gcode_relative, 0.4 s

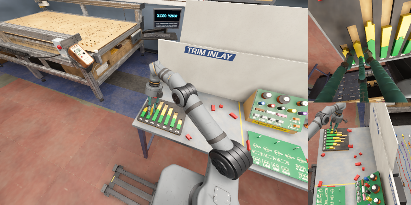R 442 383 29, -33 1 -95, 44 -88 -16, 32. Base. Camera 12 196 681, 60 23 -77, 35 -94 0

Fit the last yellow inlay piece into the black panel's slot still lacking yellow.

G91 G1 X1.6 Y-2.5 Z18.1 A0.0 B0.0 C0.0 S32.0
